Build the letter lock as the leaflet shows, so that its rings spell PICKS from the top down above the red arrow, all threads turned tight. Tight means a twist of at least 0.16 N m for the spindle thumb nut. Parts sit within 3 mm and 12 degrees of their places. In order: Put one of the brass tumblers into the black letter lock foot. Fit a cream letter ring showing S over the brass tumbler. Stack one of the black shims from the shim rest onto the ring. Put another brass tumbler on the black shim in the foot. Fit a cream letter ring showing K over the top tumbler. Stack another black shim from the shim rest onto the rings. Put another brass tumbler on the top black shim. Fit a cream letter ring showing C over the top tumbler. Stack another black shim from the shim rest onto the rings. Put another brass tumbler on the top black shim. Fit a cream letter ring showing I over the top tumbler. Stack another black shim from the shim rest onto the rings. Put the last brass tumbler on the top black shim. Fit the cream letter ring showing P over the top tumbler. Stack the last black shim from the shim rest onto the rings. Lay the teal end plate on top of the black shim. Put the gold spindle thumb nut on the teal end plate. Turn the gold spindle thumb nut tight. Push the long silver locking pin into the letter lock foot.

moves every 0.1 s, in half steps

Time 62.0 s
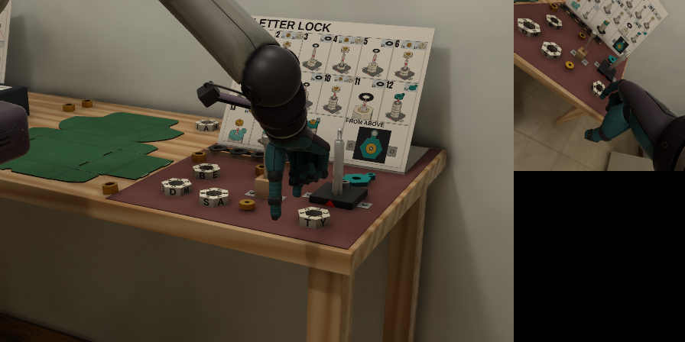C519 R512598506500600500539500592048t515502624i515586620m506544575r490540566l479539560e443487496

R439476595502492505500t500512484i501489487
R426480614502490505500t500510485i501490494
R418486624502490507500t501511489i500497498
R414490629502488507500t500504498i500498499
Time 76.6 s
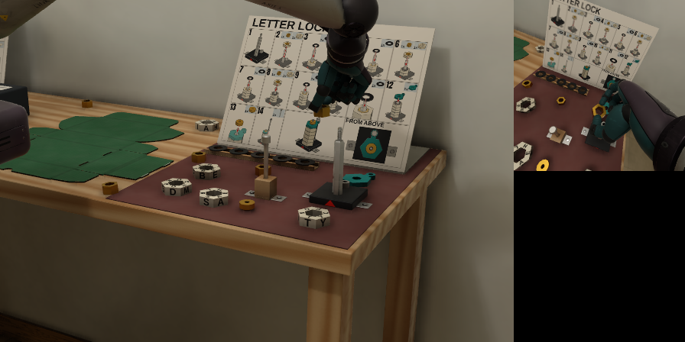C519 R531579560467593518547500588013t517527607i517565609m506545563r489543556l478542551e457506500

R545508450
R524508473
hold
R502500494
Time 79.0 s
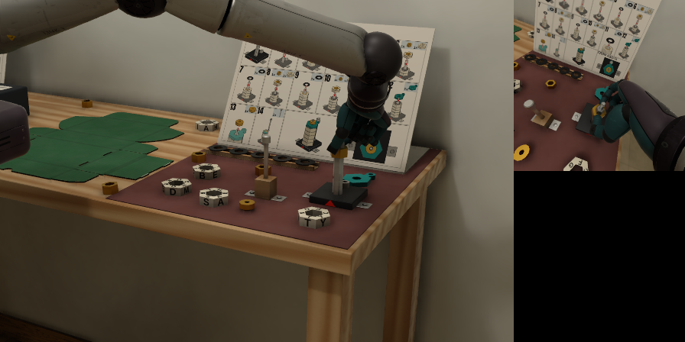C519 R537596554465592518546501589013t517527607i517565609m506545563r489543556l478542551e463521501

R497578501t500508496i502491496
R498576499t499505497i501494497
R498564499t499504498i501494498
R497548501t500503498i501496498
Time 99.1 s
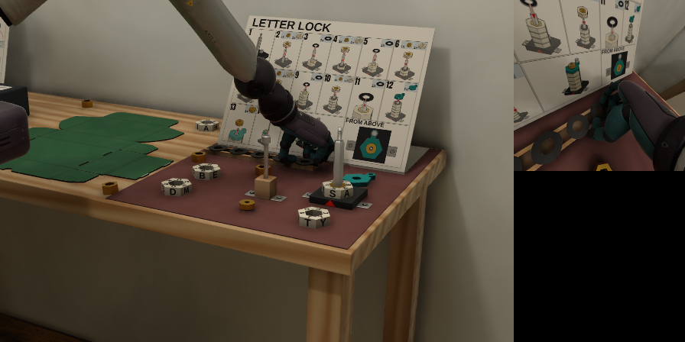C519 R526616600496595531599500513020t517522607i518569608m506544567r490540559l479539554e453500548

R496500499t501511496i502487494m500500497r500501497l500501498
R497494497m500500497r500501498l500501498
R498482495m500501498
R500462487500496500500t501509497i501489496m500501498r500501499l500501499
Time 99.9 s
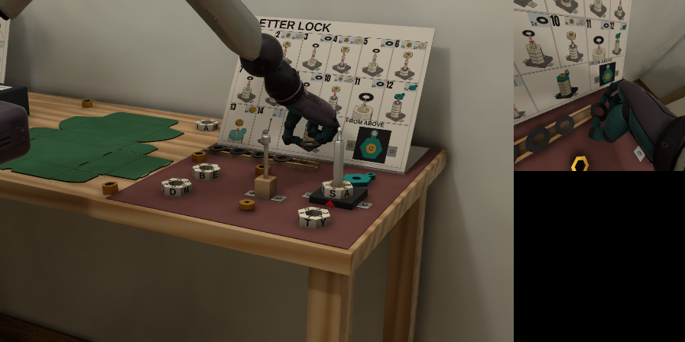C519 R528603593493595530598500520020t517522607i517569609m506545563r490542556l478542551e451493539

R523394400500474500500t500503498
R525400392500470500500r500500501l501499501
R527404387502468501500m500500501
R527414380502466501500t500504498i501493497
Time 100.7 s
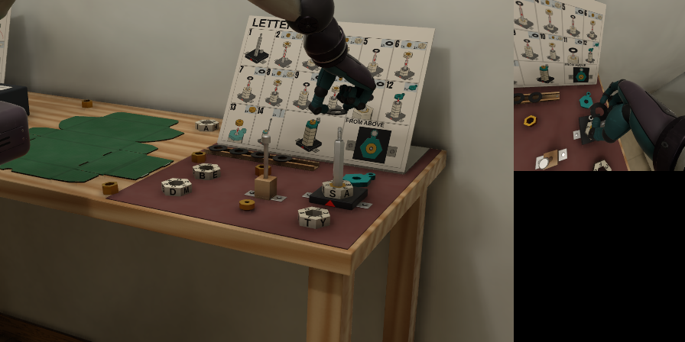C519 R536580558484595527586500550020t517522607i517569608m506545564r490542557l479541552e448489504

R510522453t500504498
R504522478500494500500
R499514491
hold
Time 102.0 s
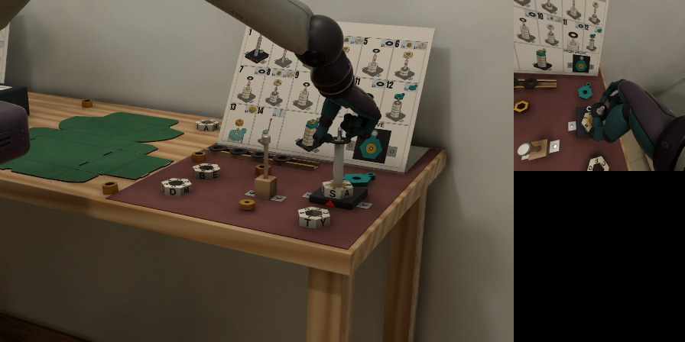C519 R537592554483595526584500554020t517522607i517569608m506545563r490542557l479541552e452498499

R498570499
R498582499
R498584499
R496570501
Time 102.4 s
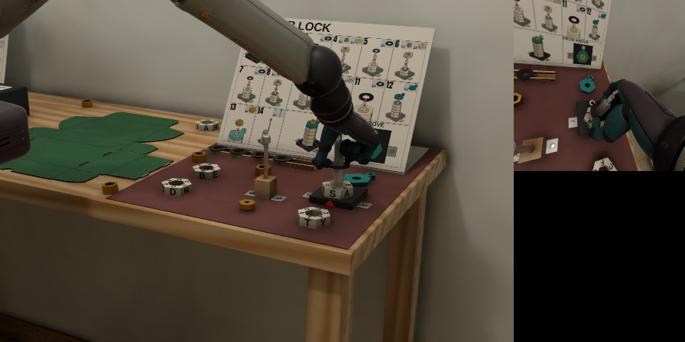C519 R537604554483595526584500554020t517522607i517569608m506545563r490542557l479541552e456505497

R498550499t500502499i501495498
R498528499t500501500i500498500
Rt500499500i500501500
Rt500496500i500504500
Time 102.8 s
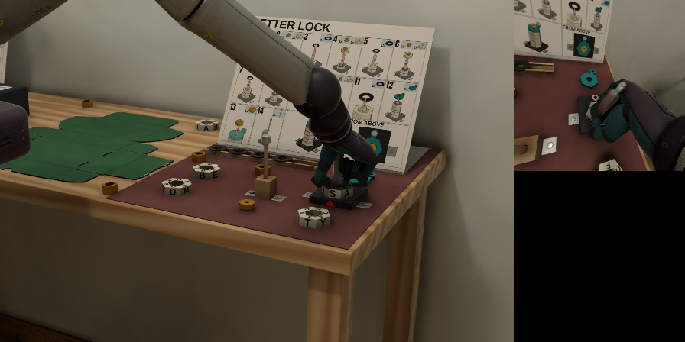C519 R537610554483595526584500554020t517522607i517569609m506545563r490542557l479541552e458510496

Rt498494500i499506499
Rt499497500m500499504r500500502l500499502
Rm500499507r500497504l501497503
Rm500499507r500498506l500499505
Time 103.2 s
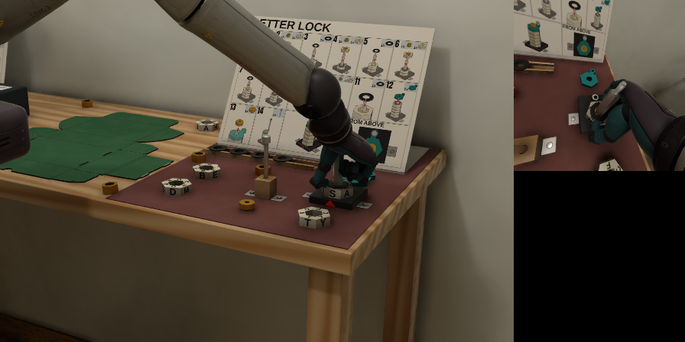C519 R537611554483595526584500554027t516517607i516575608m506544567r490541559l479540554e458510496

Rm500500506r500500504
Rm500500504r500501503l500500502
Rr500500502l500500502
Rr500500502
Rm500500501r500500502l501500502
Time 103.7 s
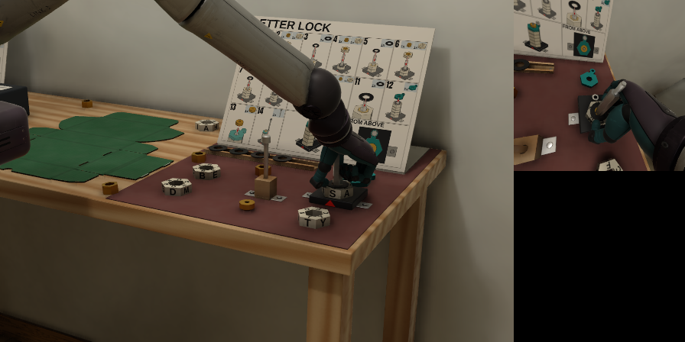C519 R537611554483595526584500554027t516518607i516575608m506543574r490541565l478539559e458510496

Rl501500501
hold
R497496501
R497484501
R497466501
R498438499
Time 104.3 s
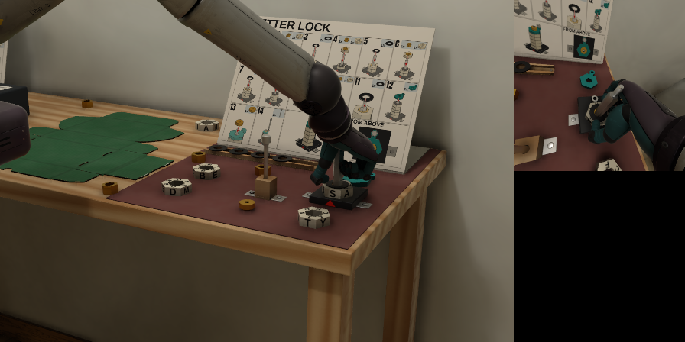C519 R537608554483595526584500554027t516518607i516575608m506543574r490541566l479539559e457509497

R498410499t500505499i500496500
R498386499t500507498i501494498m500500499r500500499l500500499
R496370501t501514496i502486495m500500497r500500497l500500498
R490364505502498501500t502520493i503481491l501500497
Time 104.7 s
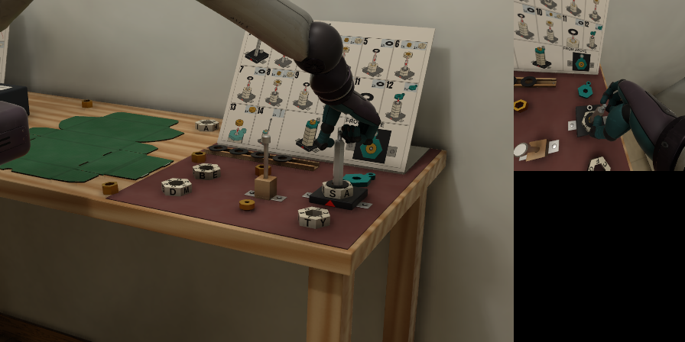C519 R537591554484595526584500554010t517529604i518564604m506543572r490541564l479539558e453499498

R478368514t502516495i503486494m500500497r500500497
R451400536502492501500t500490503i498510505m500500502r500500502l500500502
R424438558502488501500i497515507m500500502r500500502l500500502
R401478577501486503500m500500502r500500502
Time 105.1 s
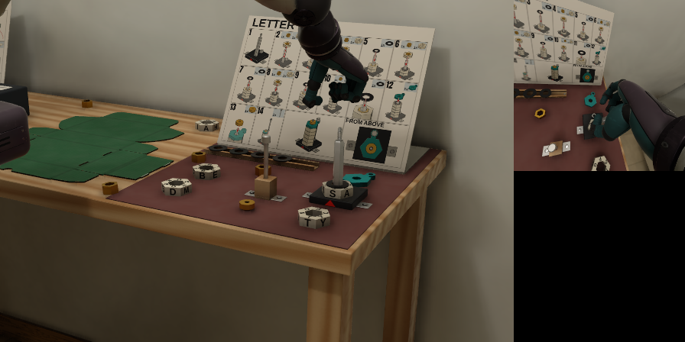C519 R529576560482595526582500557016t517525606i517569607m506543573r490541565l479539559e445488501

R392502585503484503500i499504501m500500502r500500502l500500501
R388518588503484503500
R389528586503484503500r500500501
R389534586504484501500
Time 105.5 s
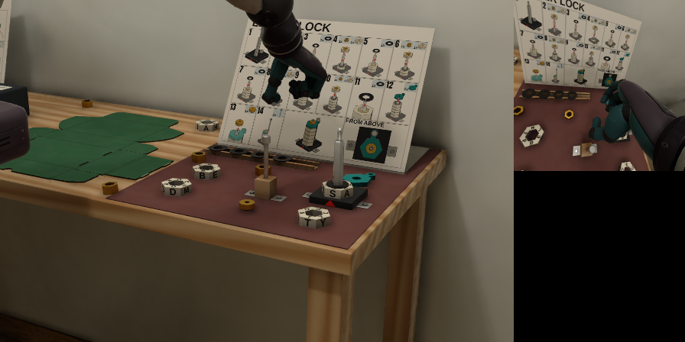C519 R512579574478594526577500564020t517522606i517571607m506543574r490540566l479539559e441483503

R389538586504484501500
R390544584502484501500
R392548585501484503500
R392554583501484503500
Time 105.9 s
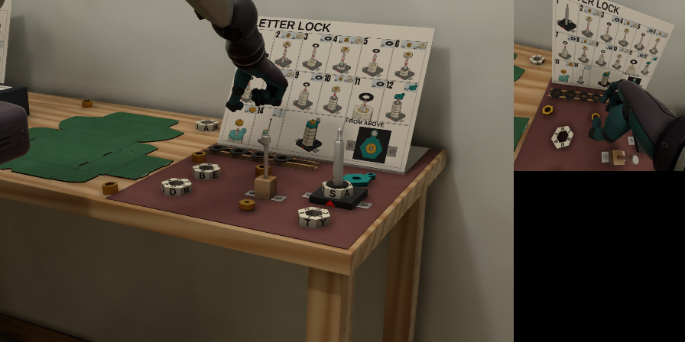C519 R496586587476594525571500570020t517522606i517571607m506543575r490540566l479539559e442482505

R395558582503484503500
R398564579503484503500
R401568576503486503500
R413572567502488501500
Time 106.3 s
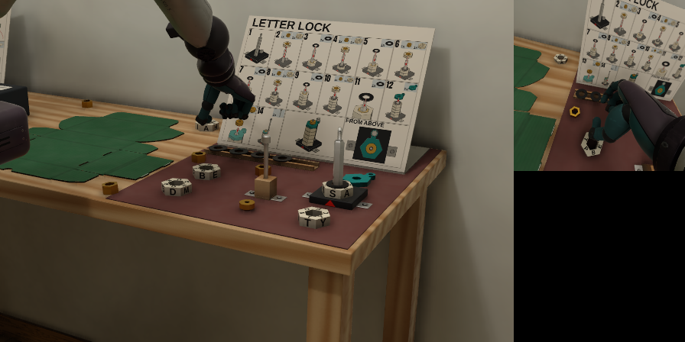C519 R480596600472593524565500576020t517522606i517571607m506543575r490540566l479539559e447487508

R425574556502490501500
R446568538502492501500
R466556524
R481536512
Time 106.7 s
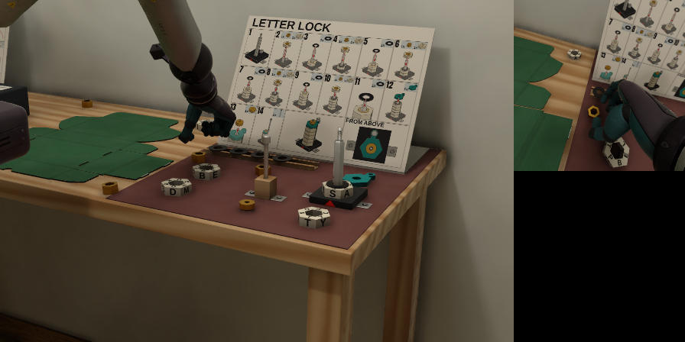C519 R472607606470593524562500579020t517522606i517571607m506543575r490540566l479539559e454496512

hold
R496506501
hold
hold
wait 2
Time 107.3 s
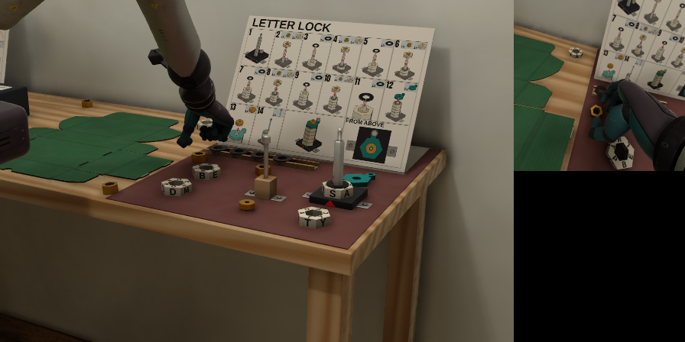C519 R471608607470593524562500579020t517522606i517571607m506543575r490540566l479539559e456498512

hold
R499498497
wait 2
R501512509500498500500
R504526518
R504536518498498499500
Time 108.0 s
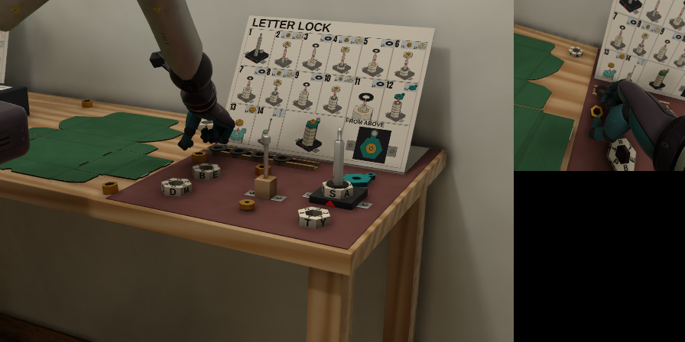C519 R472610608470592523561500579020t517522606i517571607m506543575r490540566l479539559e457499513

R502538511
R499530504
R497518501
hold
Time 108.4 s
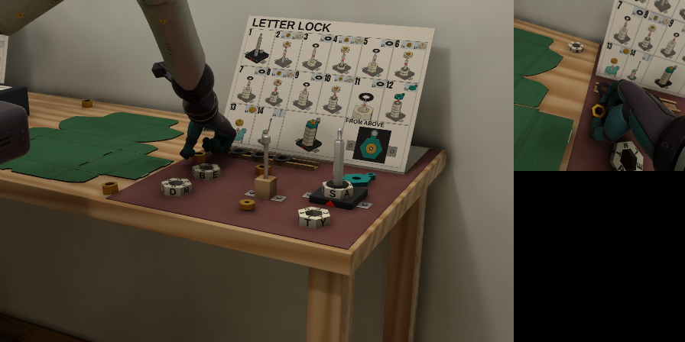C519 R472615609470593523561500579020t517522606i517571607m506543575r490540566l479539559e459504515

R498502499
hold
Rt500505500i501495500
hold
Ri500495500
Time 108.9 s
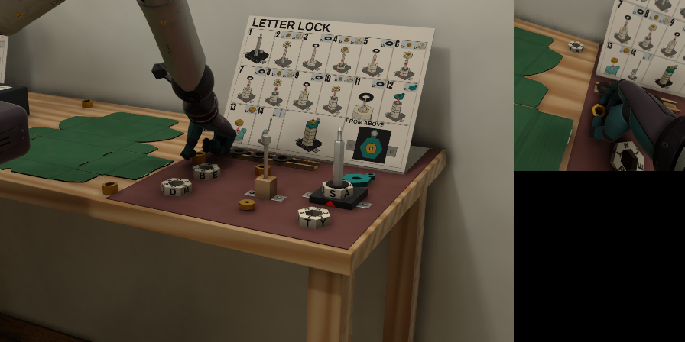C519 R472616609470593523561500579014t517526606i518567607m506543575r490540566l479539559e459504515

Rt500502500i500496500
Rt500502500
Rt500501499i501496499m500500499
R496500499t501511495i502488494m500500497r500500497l500500498
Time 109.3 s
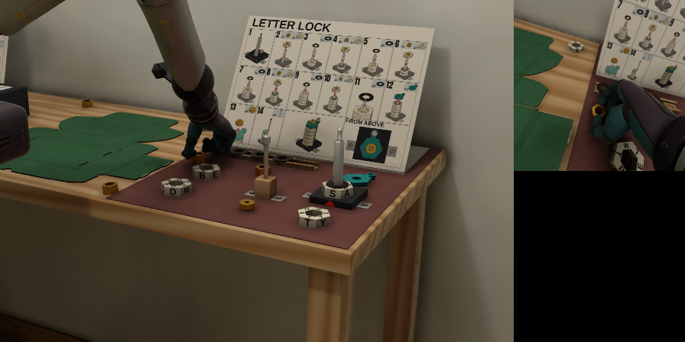C519 R472615609470593523561500579012t517527606i518565608m506543574r490540566l479539559e459504515

Rt502519491i504482489l501500497
Rt501518492m500500497r500500497
Rt501518492i504481490m500500497r500500497l501501497
Rt501517492i504483491m500500497r500500497
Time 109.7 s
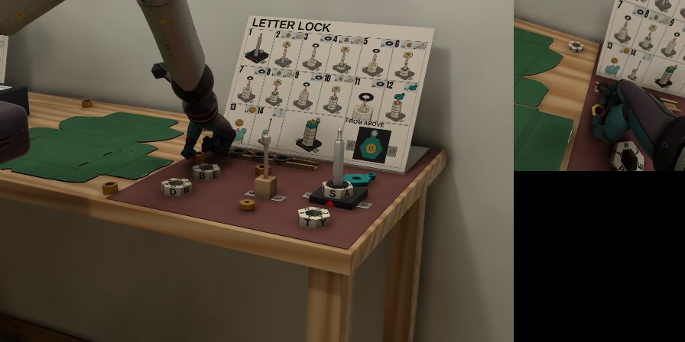C519 R472615609470593523561500579012t518527607i518565608m506543570r490540562l479540556e459504515

Rt500516493i503484492m500500497r500500497l500500498
Rt500515493i501485492m500500497r500500497l500500498
Rt500513494i498486493m500500497l500500498
Rt501512494i502487493m500500497r500501497l500501498
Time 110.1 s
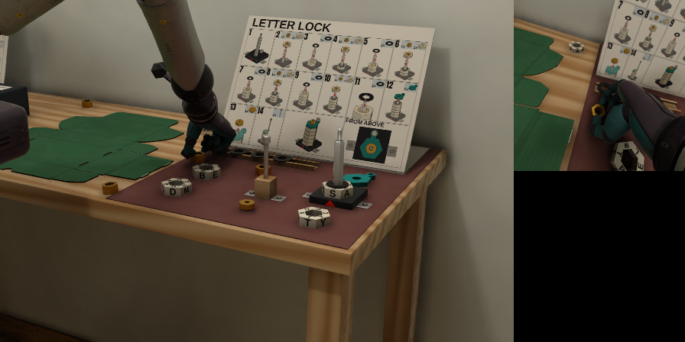C519 R472615609470593523561500579012t518527607i517564608m506543566r490540559l479540553e459504515

R499500497t500511495i502488494m500500497l500501498
R501494498m500501498
R504484495t499510495i502489495r499501499l500501499
R513468488m500501499
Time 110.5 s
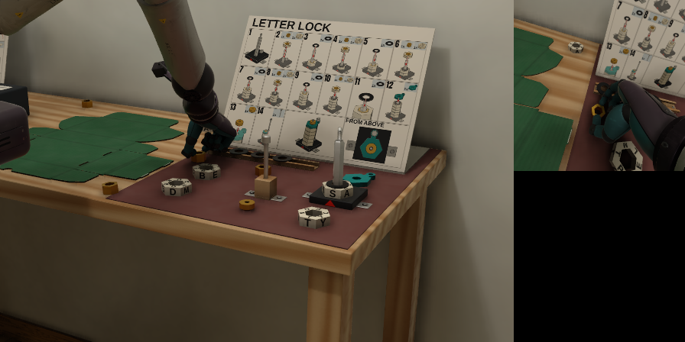C519 R473614609470593523561500579012t518527607i517564608m506544563r490542557l478541551e459503515

R525450477500498500500m500501499r499501499
R544434458500496500500t500509495i502490495r500501499
R565426442500494500500
R580424429500492500500
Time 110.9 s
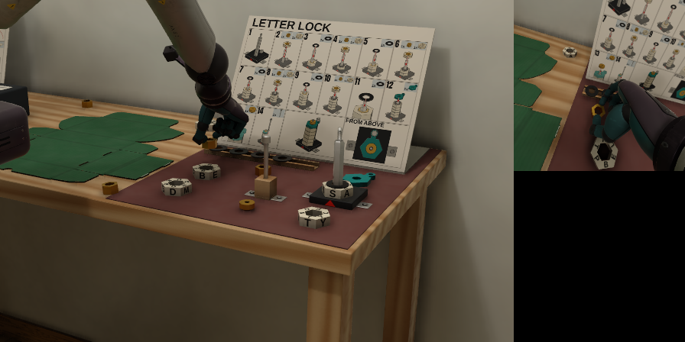C519 R480605603470593522559500580013t518527607i518565608m506545563r490543556l478542551e455497512

R589428421500492500500
R592432418500492500500e477478458
R593436416502492501500e483486464
R595440417500492500500e490494469
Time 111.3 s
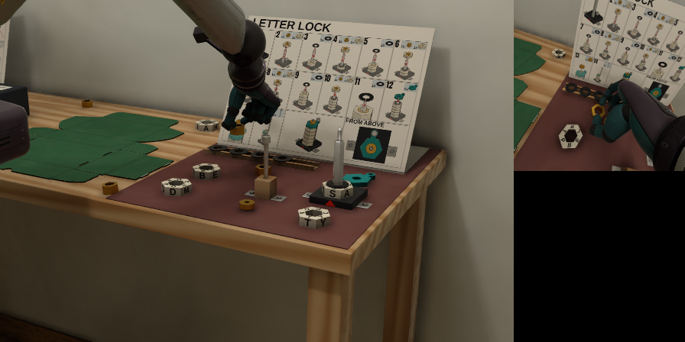C519 R494594590469593521556500583013t518527607i518565608m506545563r490543556l478542551e451493505

R596442415500492500500e495504473
R598446416500492500500e502512475
R598450414500492500500
R599452412500492500500
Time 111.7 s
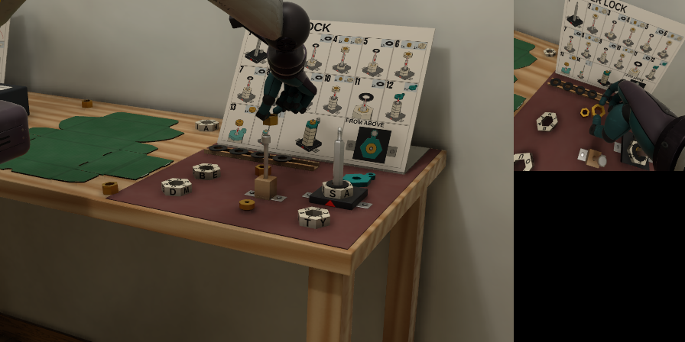C519 R510586577468593519552500585013t518527607i518565608m506545563r490543556l478542551e451494501

R599454412500492500500
R599458412500492500500
R598462414500492500500
R592472420500492500500
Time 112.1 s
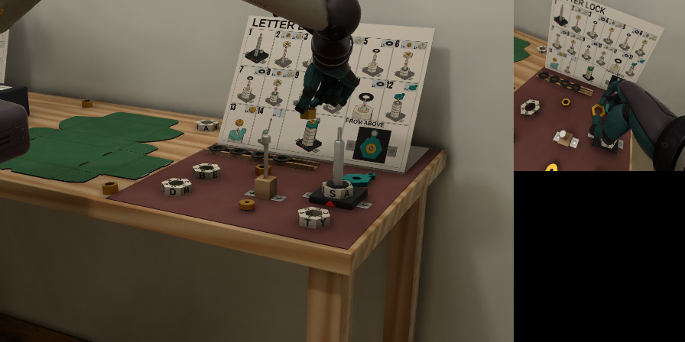C519 R526580563467593518548500588013t518527607i518565608m506545563r490543556l478542551e454500499

R580482429
R562494443498494499500
R542504460
R522506478
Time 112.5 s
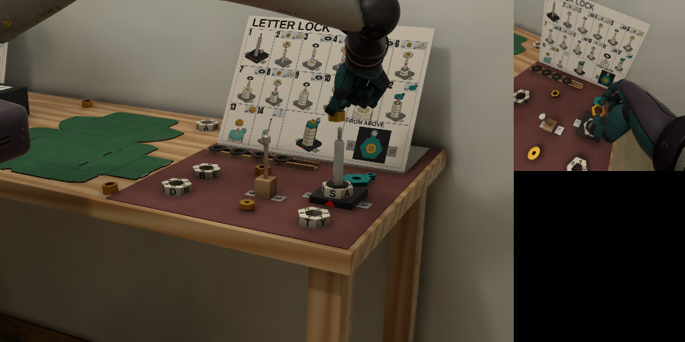C519 R536579554466593517546500589013t518527607i518565608m506545563r490543556l478542551e460510501

hold
hold
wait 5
R496498501
hold
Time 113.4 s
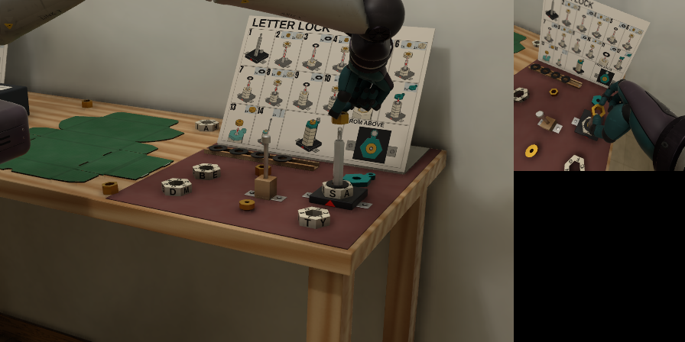C519 R537580553467593516545501589013t518527607i518565608m506545563r490543556l478542551e460511502

Rt499508496r500501500
hold
R498498499
hold
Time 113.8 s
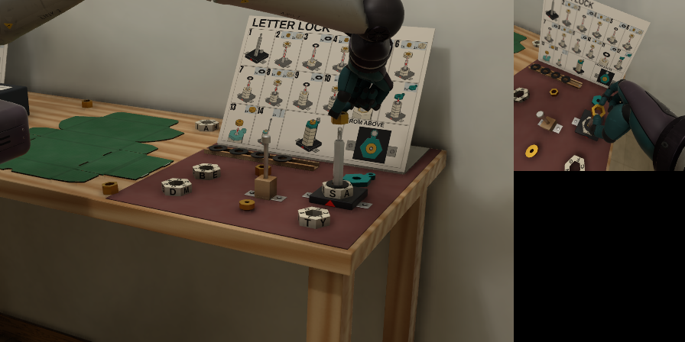C519 R537580554467593516545501589013t517527607i518565608m506545563r490543556l478542551e460511501

hold
R498516499499500502500
R500530500499502504500
R500542500
R500542500
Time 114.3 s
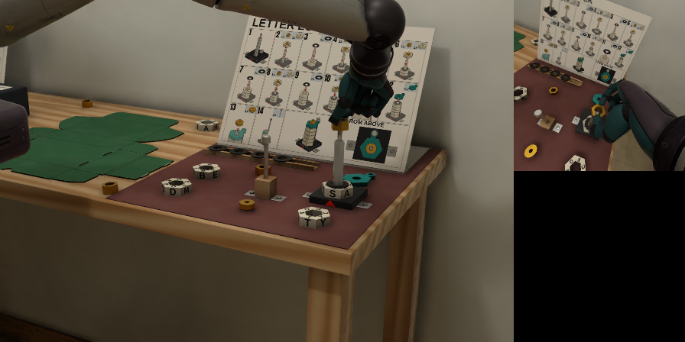C519 R537583554465592516546502589013t517527607i518565608m506545563r490543556l478542551e461514502

R498538499
R496540499
R496552499
R498568499
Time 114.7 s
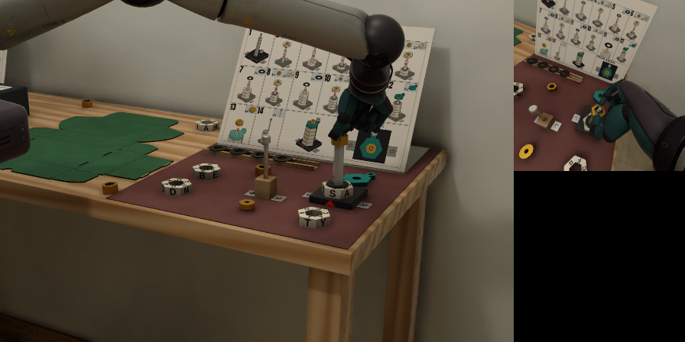C519 R537590553465592516546502589013t517527607i518565608m506545563r490543556l478542551e463517502

R498582499
R498586499
R498572499
R498552499t500507497i501492497
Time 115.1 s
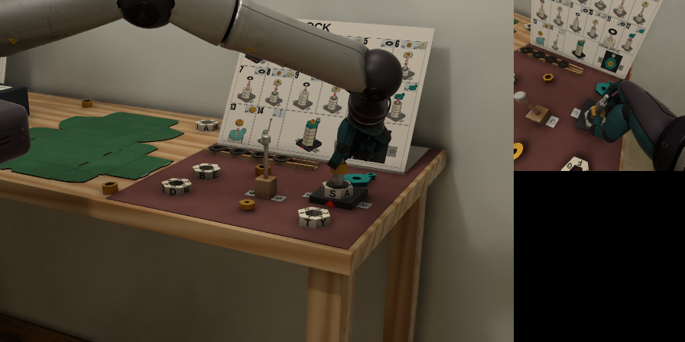C519 R537603553465592516546502589013t517527607i518565608m506545563r490543556l478542551e465524502

R498530499t500502499i500497499
Rt500499500i500501500
Rt500496501i500503500
Rt500494500i500506500
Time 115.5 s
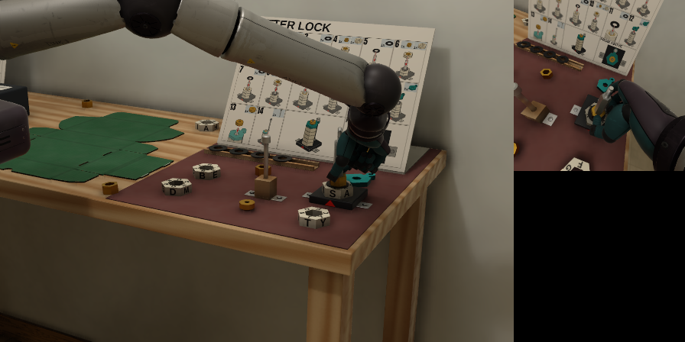C519 R537607553465592516546502589015t517526607i518565609m506545563r490543556l478542551e465527502

Rt499496499i499506499m500499505r500498503l500499504
Rm500498507r500499503l500499503
Rt500501499m500498507r500498506l501498506
Rm500500506r500499504l500499503
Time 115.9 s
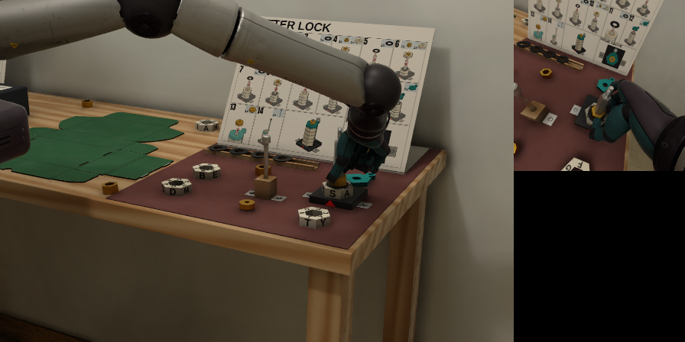C519 R537607553465592516546502589020t516522607i517571608m506543569r490542560l478540555e465527502

Rm500500505l500500503
Rr500500502l500500502
Rr500500502
Rr500500502
Rr500500502l501500501
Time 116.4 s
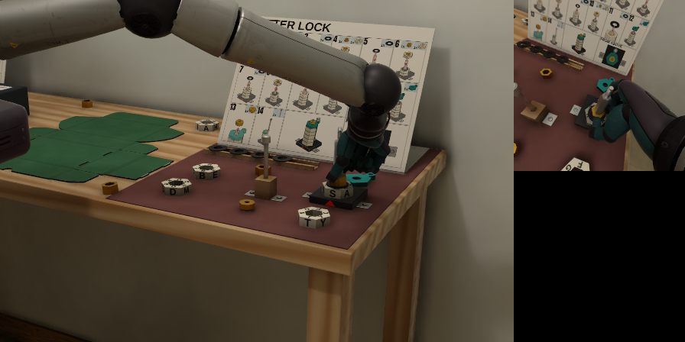C519 R537607553465592516546502589019t517523606i517571608m506543574r490541565l479539559e465527502

hold
R498496499r500499501
R498482499
R498464499
R496436501
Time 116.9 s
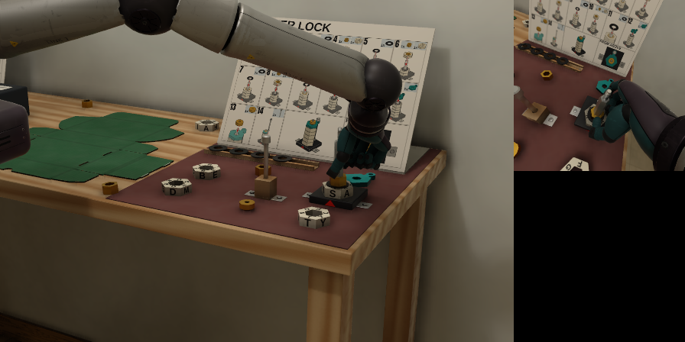C519 R537604553465592516546502589019t517523606i517571608m506543574r490540566l479539559e465526502

R496412501t499495500i499506500
R494386498t498490504i498509504
R491372495500504500500
R473380486500516500500
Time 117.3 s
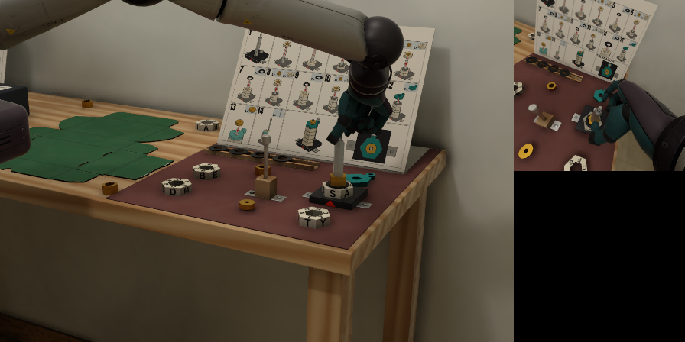C519 R537587553466592516547502588033t515514610i515580611m506543574r490540566l479539559e462516502

R450402478502530501500i500501500
R430434469502540501500
R420462468500546500500e407388438
R418484469500548500500e406402448
